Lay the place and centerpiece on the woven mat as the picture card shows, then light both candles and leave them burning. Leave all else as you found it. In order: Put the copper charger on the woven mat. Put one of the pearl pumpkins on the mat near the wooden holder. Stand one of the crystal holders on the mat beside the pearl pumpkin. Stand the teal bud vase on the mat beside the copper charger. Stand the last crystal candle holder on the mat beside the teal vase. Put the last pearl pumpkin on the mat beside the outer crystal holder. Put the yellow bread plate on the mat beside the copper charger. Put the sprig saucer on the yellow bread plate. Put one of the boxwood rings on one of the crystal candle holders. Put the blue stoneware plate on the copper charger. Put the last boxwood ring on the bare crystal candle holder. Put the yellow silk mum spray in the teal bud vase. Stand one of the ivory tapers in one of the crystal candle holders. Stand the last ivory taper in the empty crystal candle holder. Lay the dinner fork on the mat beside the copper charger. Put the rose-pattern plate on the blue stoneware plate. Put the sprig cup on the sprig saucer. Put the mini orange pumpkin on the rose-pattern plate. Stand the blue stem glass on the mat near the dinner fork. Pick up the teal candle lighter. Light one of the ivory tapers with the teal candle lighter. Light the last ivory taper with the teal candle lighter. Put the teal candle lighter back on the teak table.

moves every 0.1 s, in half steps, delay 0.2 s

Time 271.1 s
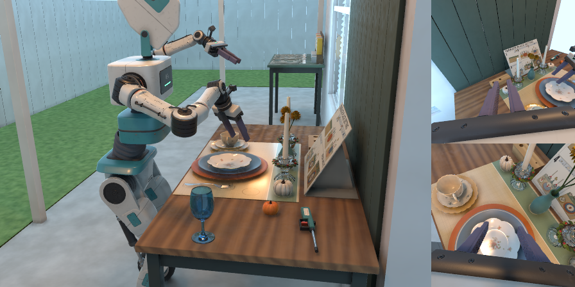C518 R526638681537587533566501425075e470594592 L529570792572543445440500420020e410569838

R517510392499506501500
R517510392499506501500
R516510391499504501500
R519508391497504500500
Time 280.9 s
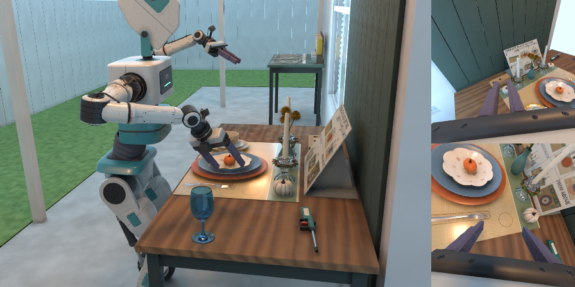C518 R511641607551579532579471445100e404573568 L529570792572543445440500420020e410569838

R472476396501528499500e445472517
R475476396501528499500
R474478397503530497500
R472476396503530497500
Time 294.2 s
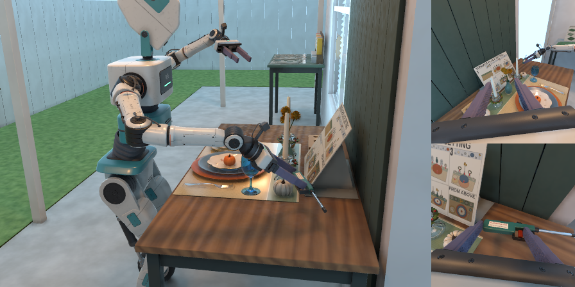C518 R567636580580557518518506402105e437594572 L535565753544535417412496452060e448574840

R474432583508464491500 L515514401494524497500e590516470
R471440586508466491500 L516514402494524497500
R468446588508466491500 L516514402494524497500
R465450591508466491500 L515516401493524499500
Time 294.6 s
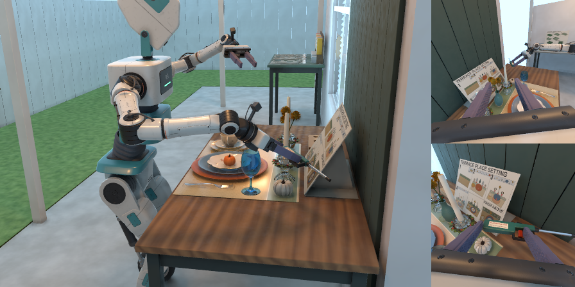C518 R561620598576550542544509411105e435593571 L538568731528531409405496470060e468578833

R465452591508466491500 L515514401493524499500
R465454591508466491500 L515510401494526497500
R465454591508464491500 L515508403494526497500
R464452593508464491500e519504507 L513506408494526497500
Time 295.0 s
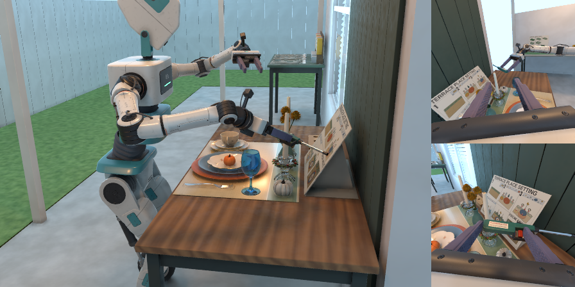C518 R553609617565542563565510425105e436593571 L542571709510527404401496489060e487583819

R464452590508466491500 L512506415494524497500
R462452589508466491500 L508502436496518499500
R462450586508466491500 L506500459496512499500
R464448584507466490500 L502498480
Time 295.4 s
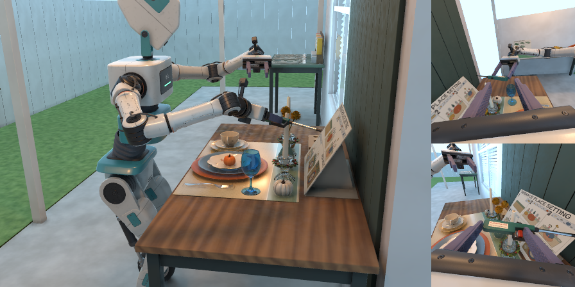C518 R545599637549534580583509445105e441595573 L545572690491523403400498509060e500586800

R465448580507466490500 L500500494500502500500
R465448577508466491500
R466448573508468491500
R468448569508468491500
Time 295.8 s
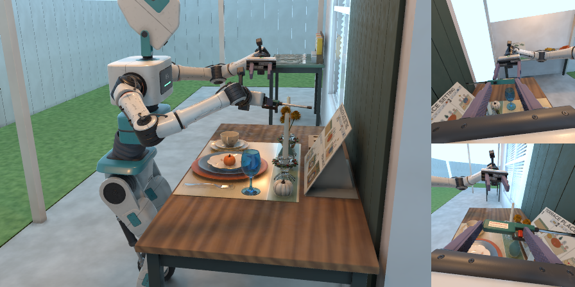C518 R537587655528527592595505469105e451596578 L545572686486522403401498513060e502586797

R470452560507470493500
R480462544506478494500
R487476529504486496500
R493488513
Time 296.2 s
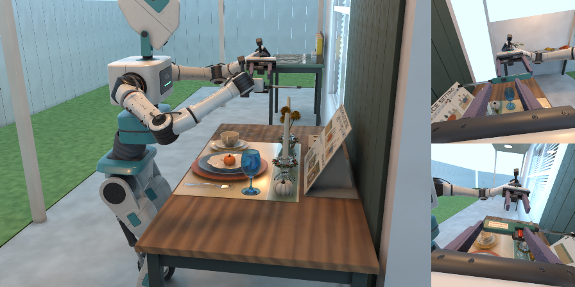C518 R530577669508521598600501492105e461596585 L545572686487522403401498513060e502586797

hold
hold
hold
L500502486e501492499
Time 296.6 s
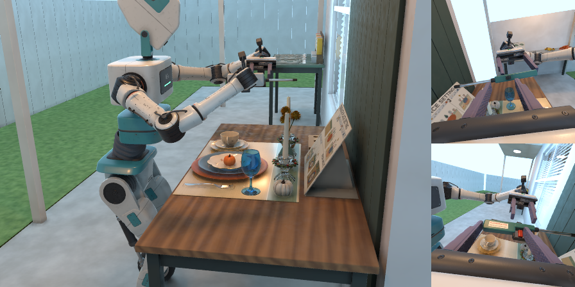C518 R529574672504519598600500496105e463596586 L545572686487522403401498513060e502586797

L498504470e507494487
L495506465
L496508469
L498506476
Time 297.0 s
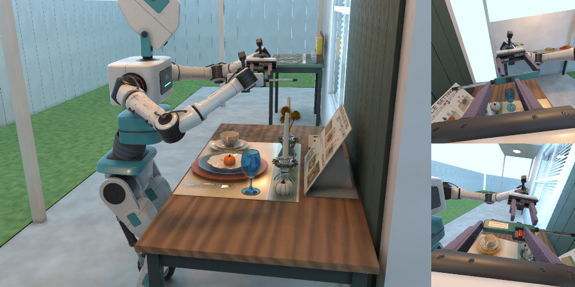C518 R529574672504519598600500496105e463596586 L545573681487522403401498513060e503586795

L498504484
L498502493
hold
R499500501500498500500
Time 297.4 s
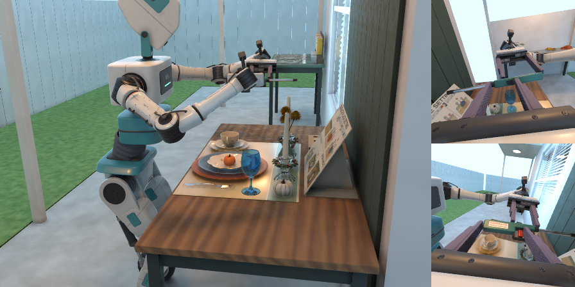C518 R529574672504519598600500496105e463596586 L544574677487522403401498513060e504586793

L500500500500500500473
hold
hold
hold
R506500500500502500490
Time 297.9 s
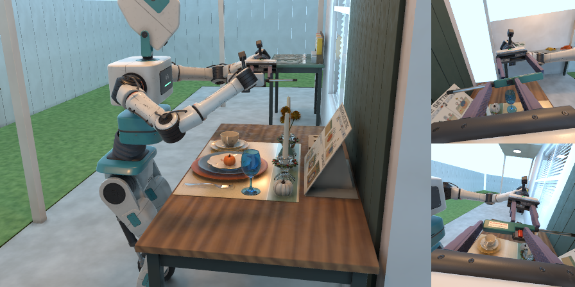C518 R528574672503520598600500497105e463596586 L545574677487522403401498513041e504586793

R507500498500502500490
R507500498501502499490 L493498496500504500494
hold
R508502500500504500490 L490498496
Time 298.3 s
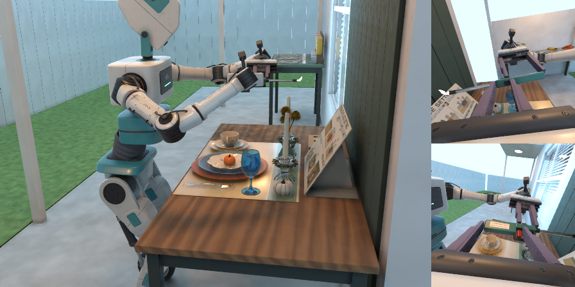C518 R528574672502519598600500498097e463596586 L546574678488522403401498512036e504586793

R508502500500504500490
R508502500500504500490
hold
hold
hold
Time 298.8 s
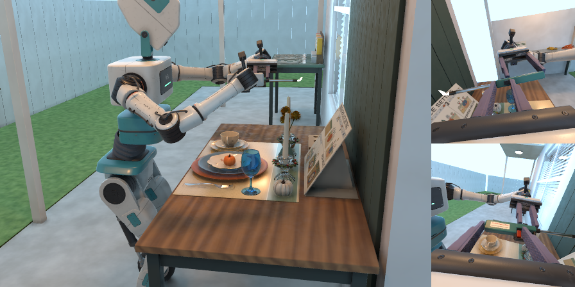C518 R528574672502519598600500498096e463596586 L546574678488522403401499512036e504586793

hold
hold
L490498496500504503524
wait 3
R500500500499500501460
R500500500499500501460 L500500500
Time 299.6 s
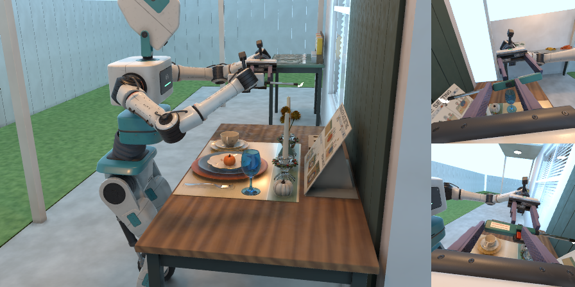C518 R529574672503519598600500497087e463596586 L544574677487522403401498513060e504586792

R500500500500500500460
R500500500500500500460
R500500500500500500460
R500500500500500500460
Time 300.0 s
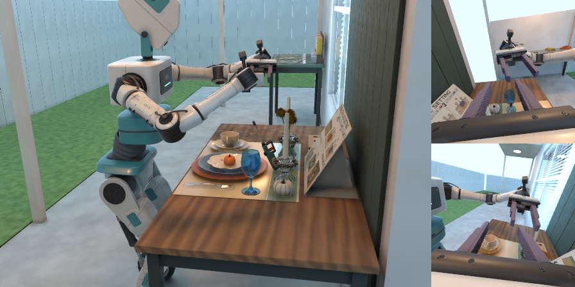C518 R529574672503519598600500497052e463596586 L544574677486522403401497514060e504586792

R500500500500500500460
R500500500500500500460
R500500500500500500472
hold
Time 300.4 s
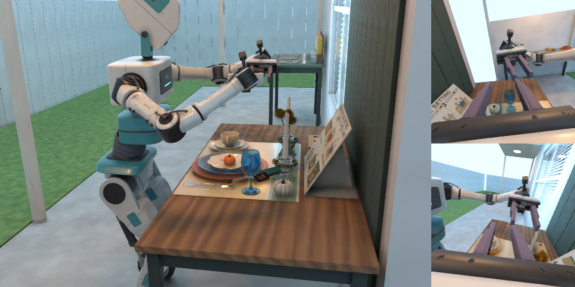C518 R529574672503519598600500497017e463596586 L544574677486522403401497514060e504586792

R499504499499502501540
R496514493494506506540
R491526486489512509540
R491538480485518513540
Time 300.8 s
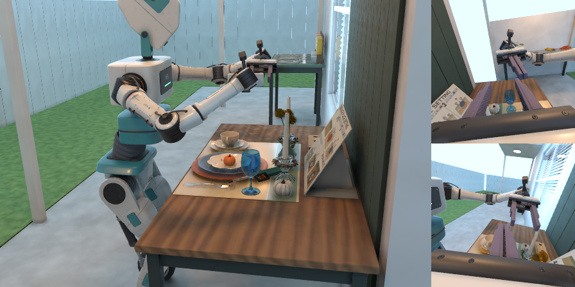C518 R529575672504520598600501495000e462596585 L544574677486522403401497514060e504586792

R491546478482524516540
R494550478481528517540
R495550479481528517540
R497546480482528516540
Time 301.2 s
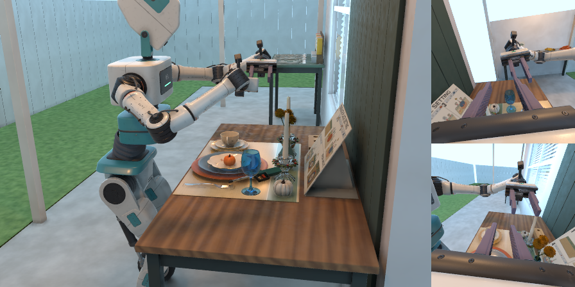C518 R527584667516533593597510480040e452593578 L544574677486522403401497514060e504586792

R500544480482530513540
R501544482482532513526
R501542482482530513500
R501536484486526512500
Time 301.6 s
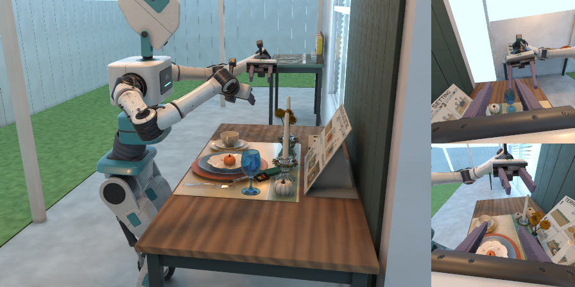C518 R526594663532548582588516456080e444589573 L544574677486522403401497514060e504586792

R501530487489524509500
R503526489489520509500
R504526490489520509500
R504532490488524510500
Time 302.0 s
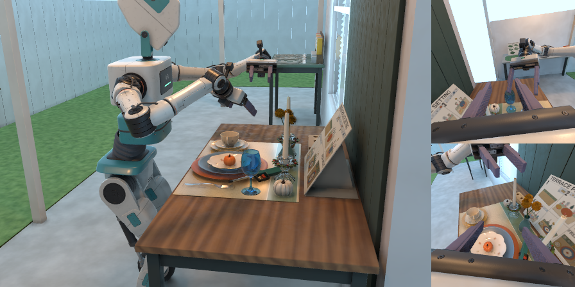C518 R527602660542559569577517438100e441586572 L544574677486522403401497514060e504586792

R504540487485528510500
R505546486485532510500
R505548486486534512500
R504550487486534512500
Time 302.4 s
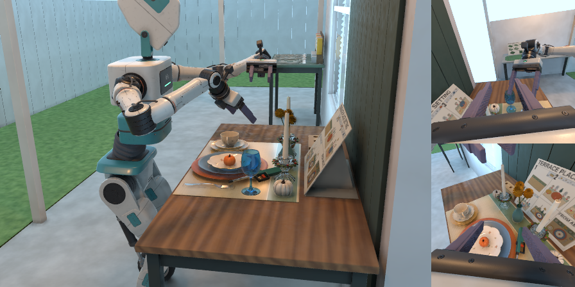C518 R528609657550568553562515423100e442585572 L544574677486522403401497514060e504586792

R507550487486534512500
R507552490486534512500
R508554491486534512500
R510556493489534512500
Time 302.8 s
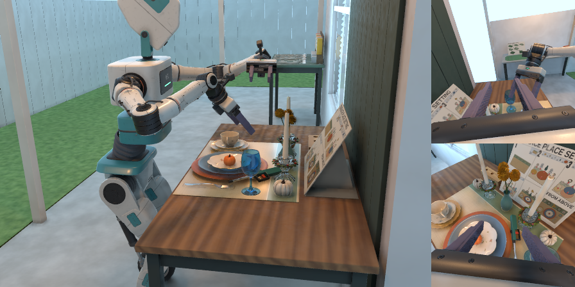C518 R529620655554577532539511408100e450587575 L544574677486522403401497514060e504586792

R510558493489534512500e547512529
R508558494489534512500
R508552497489530509500
R504540498492522506500
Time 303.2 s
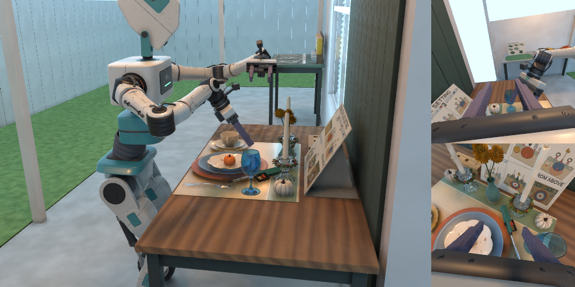C518 R531633653553584511513504401100e460590582 L544574677486522403401497514060e504586792

R501524499497514503500
R500512500499508501500
hold
hold
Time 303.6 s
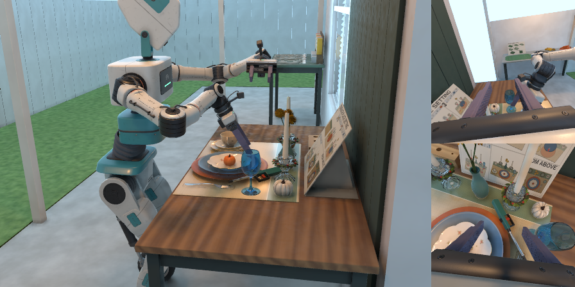C518 R532640653550586499498500400100e465593587 L544574677486522403401497514060e504586792

hold
R500490500501492499518
R500478503504482496500 L500502500501500499478
R499468507507474493500 L497508503503502494500
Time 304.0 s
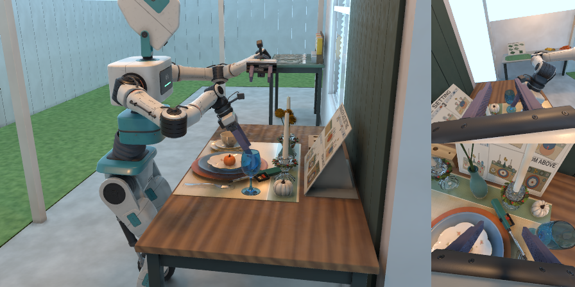C518 R532641653550586499498500400100e465593586 L544574677486522403401497514060e504586792

R496462510510468493500 L493518507507506487500
R493460510510466493500 L492532512512508481500
R489460512508466491500 L490542513515510476500
R485462513510466490500 L489550512518512473500
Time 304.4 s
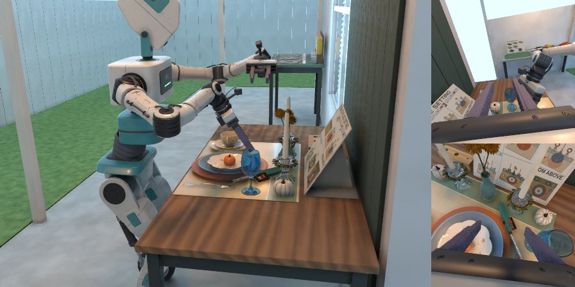C518 R532633654553583514519505402118e457590580 L544577678485526405401504516038e504586792

R483466512510464490500 L492556509519512471500
R479468513510464490500 L494560506519510471500
R476470516512466490500 L497562503518510470500
R474474516512466490500 L500566503518508470500
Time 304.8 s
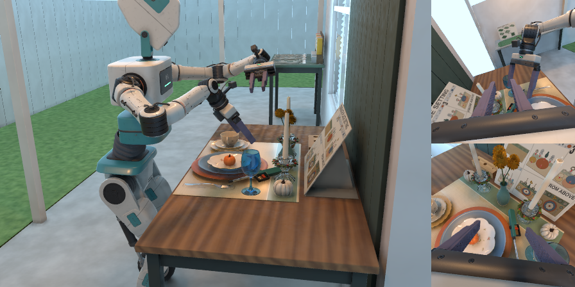C518 R528625657553578534545509411118e447588574 L542588680485542411406521526038e504585793

R469476515510466490500 L503568500518508470500e501498499
R466480515510468490500 L506570497518508470500e501494499
R468482513511470491500 L507570493518506470500
R473488511508476494500 L508574491518504470500
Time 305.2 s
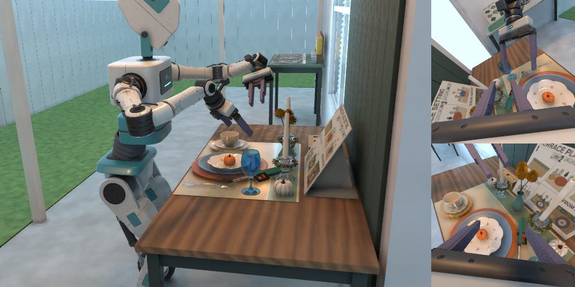C518 R522619660547570553567511426118e438587571 L542603680490557418414537536038e504585793

R478490509506480494500 L510576490518504470500
R472490512507478493500 L512576490518504470500
R464488515511474491500 L514576488518504470500
R457484517512470490500 L515576484518504470500
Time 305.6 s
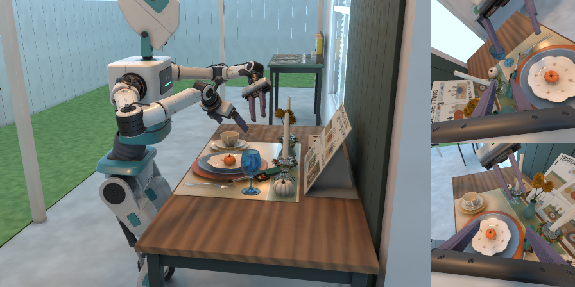C518 R516616663540564565579511440118e433586569 L544619678502568427426550545038e505586791

R451482517512466487500 L517576483518502470500
R447482518512466487500 L519576480519500468500e508504472
R442480520514468488500 L524576478519500468500e510504460
R437480520515468487500 L526572475516498471500e510506454
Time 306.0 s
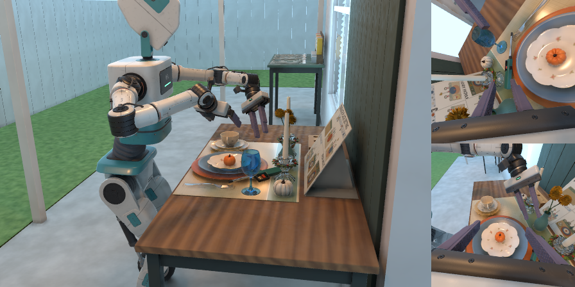C518 R506613666529555579592508461118e426586568 L548636675517575437440559554038e506588786

R438482518514470486500 L523566475515496473500e507514455
R449486515511478488500 L519548480512496478500
R462490511507486493500 L515532487510498487500
R480494506 L508516494
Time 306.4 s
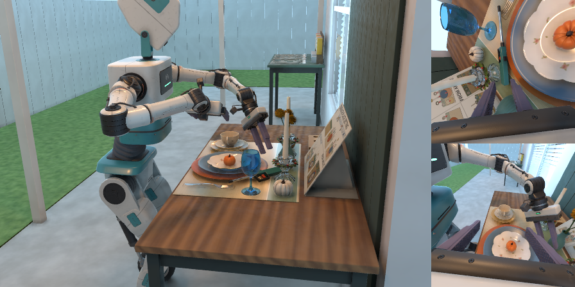C518 R493609670515544589598502483118e421585567 L552651669533578446452563561038e508591776

R493498504501498499500
hold
hold
L508514491
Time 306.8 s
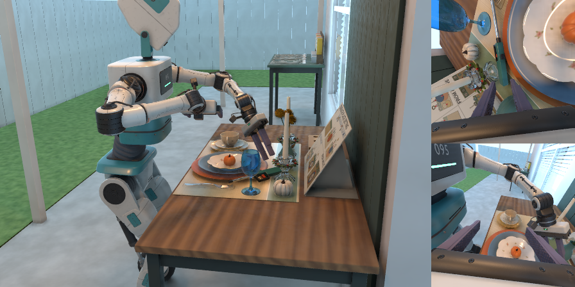C518 R489608671512541590599500487118e419584567 L554654668537578449454563563038e508592774

L515528481
L518536476503500500500
L518536476
L514530480501500501500
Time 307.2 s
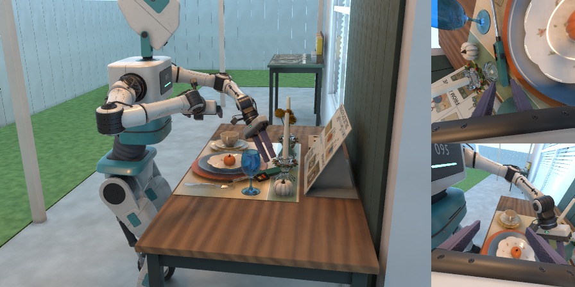C518 R489608671512541590599500487118e419584567 L556658666537578449454562563038e508594769

L511524486
L508518488
L507514490
L504508493
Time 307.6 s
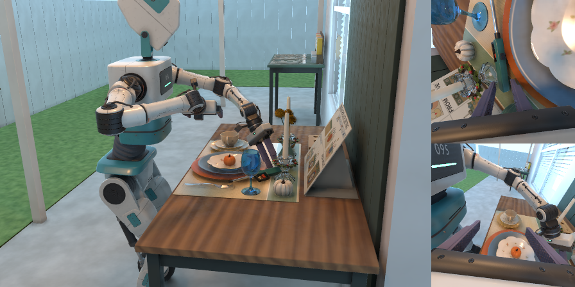C518 R489608671512541590599500487118e419584567 L559665662536579450454561564038e507597763

hold
hold
L499500501500500500493
hold
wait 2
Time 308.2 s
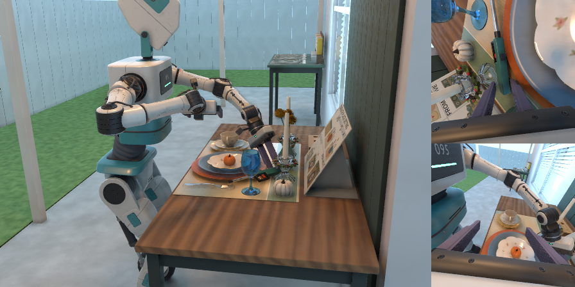C518 R489608671512541590599500487118e419584567 L560666660536579450454561564038e507598762

hold
hold
L501502499
L503506497500500500469
hold
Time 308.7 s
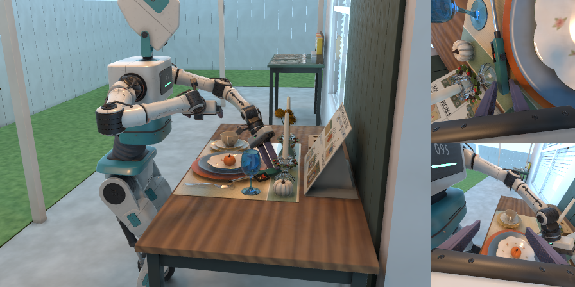C518 R489608671512541590599500487118e419584567 L560666660536579450454561564031e507598762

hold
hold
hold
R501500499
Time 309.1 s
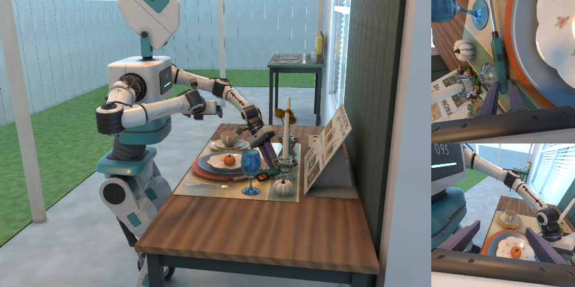C518 R489608671512541590599500487118e419584567 L560666660536578450454562563023e507598762

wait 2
L496498504
L495488509e503484511
L493478510
L492474509
L493474507
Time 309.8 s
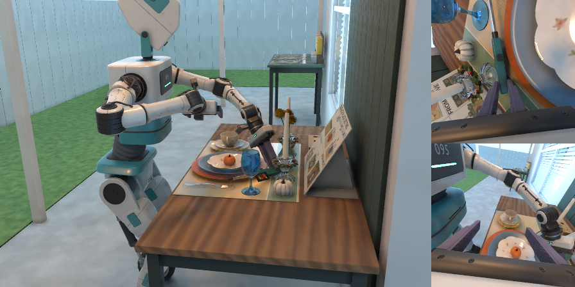C518 R489608671512541590599500487118e419584567 L560664661536579450454561564022e508596764

L496478507
L499486504
hold
hold
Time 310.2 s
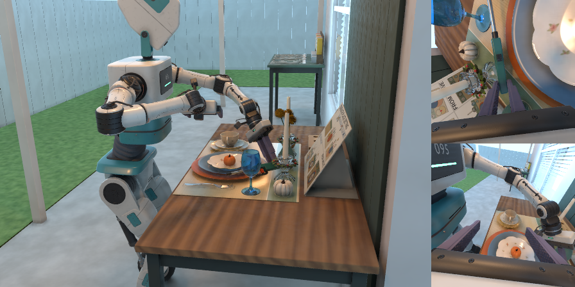C518 R489608671512541590599500487118e419584567 L558659663536579450454561564021e508594766

hold
L492482506
L483466512499498501500
L475462506496496510500
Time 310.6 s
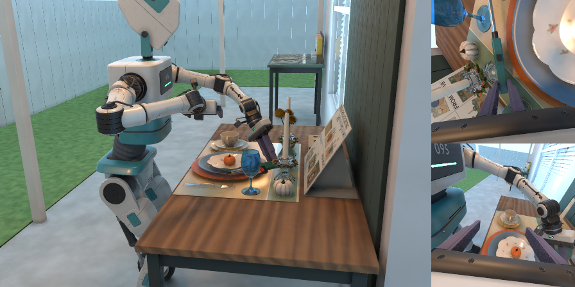C518 R489608671512541590599500487118e419584567 L558658663536579450454561564021e508593767

L462470494493496519500
L454478481493494524500e503490494
L450486471492492528500e502494483
L448488467489492531500
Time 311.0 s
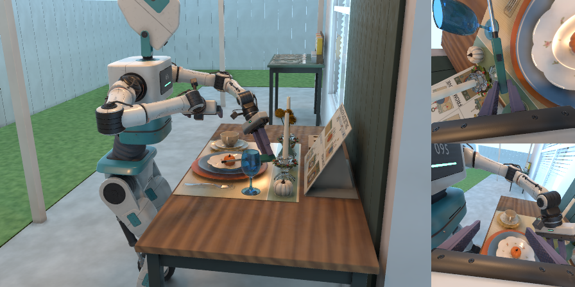C518 R489608671512541590599500487118e419584567 L550651662529581448444558560021e509591769

L445488467489492531500
L447488472491492530500
L450488471489492531500
L451490476489490531500
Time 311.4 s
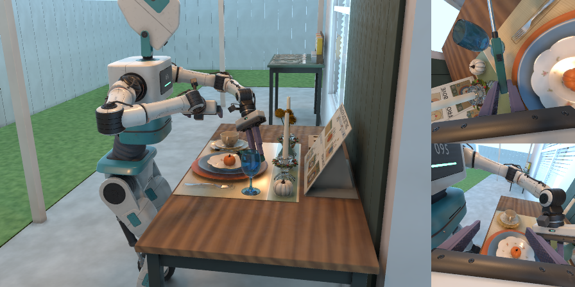C518 R489608671512541590599500487118e419584567 L539648655513582444429547552021e509592766

L454492481491490530500
L456490485491490530500
L456492488489490531500
L457492493489490531500e496514510
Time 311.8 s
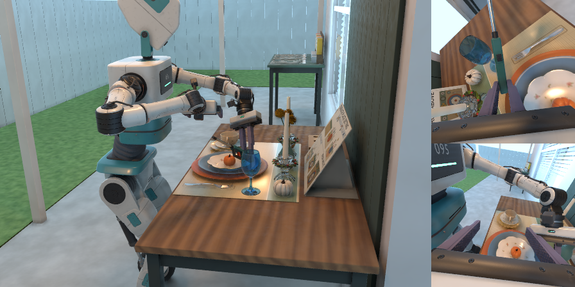C518 R489608671512541590599500487118e419584567 L528646651499579438416532543021e508596765

L459494494491490530500
L460492495491490530500
L459494497492490531500
L460494498491490530500
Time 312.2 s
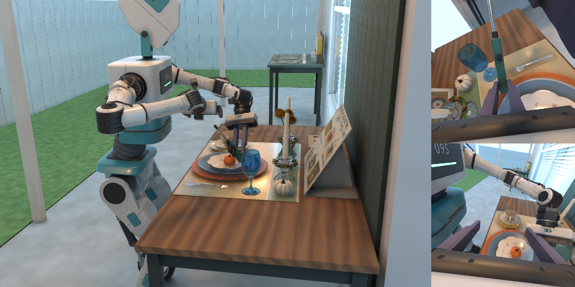C518 R489608671512541590599500487118e419583567 L519644649487572432407515534021e506600767

L462494499491490530500
L463494501491490530500
L463496501491490530500
L465496502491490530500
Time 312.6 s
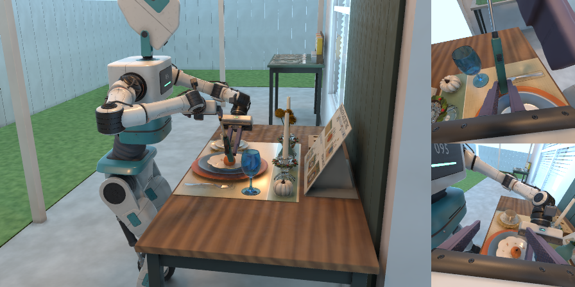C518 R489608671512541590599500487118e419584567 L511643649477563426404495526021e504606771

L465494505491490530500
L466494506492490531500
L465494505491490530500
L468496505491488530500
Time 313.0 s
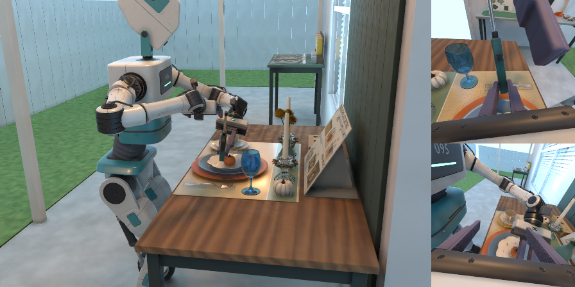C518 R489608671512541590599500487118e419584567 L503642650470552420405474519021e500612775

L468496508491488530500
L469494509491490530500
L469494509491490530500
L472496509491490530500
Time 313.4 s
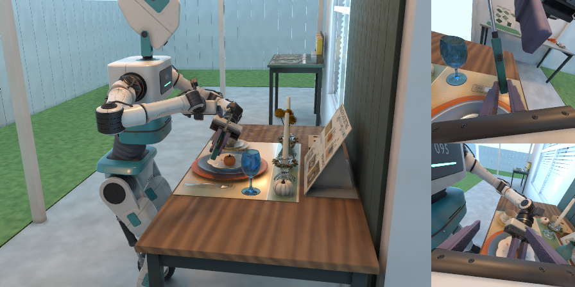C518 R489608671512541590599500487118e419583567 L496641651467538414412454513021e495619781

L475494512491488530500e474524527
L476494513491488530500
L475494515491490530500
L478494517491490530500
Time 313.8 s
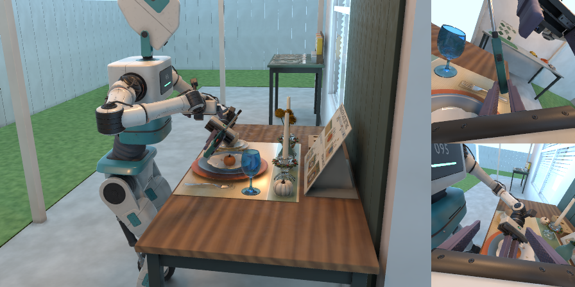C518 R489608671512541590599500487118e419584567 L490640654467525409424436510021e488625787

L481494517491488530500
L482494519491488530500
L483494520491488530500
L486494523492488528500
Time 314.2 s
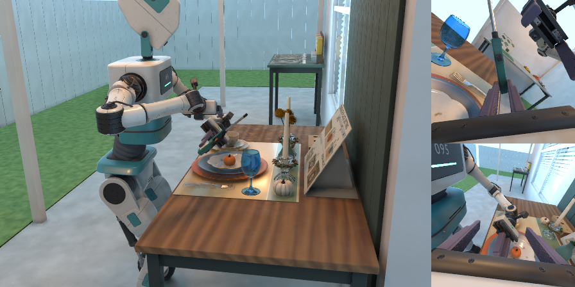C518 R489608671512541590599500487118e419584567 L486638658471511405440421509021e479631793

L488494524491488527500
L491494527489488529500
L494494530491488530500
L495492534491488530500
